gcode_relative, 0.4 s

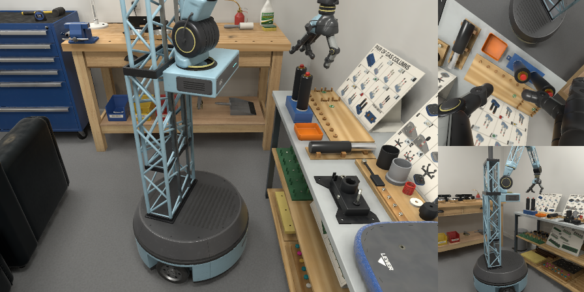R 510 198 1044, 0 -1 -100, -76 65 0, 55, tips 0 -48 174, 30 121 160, 0 30 161, -30 121 160. Base. Camera 493 -1124 1450, -24 80 -55, 96 29 1

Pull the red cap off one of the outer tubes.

G91 G1 X-28.5 Y48.0 Z-19.4 A0.1 B-0.1 C12.0 S33.2
M100 (thumb) 0.0 13.4 -11.4
M100 (middle) 0.0 -1.2 -0.9
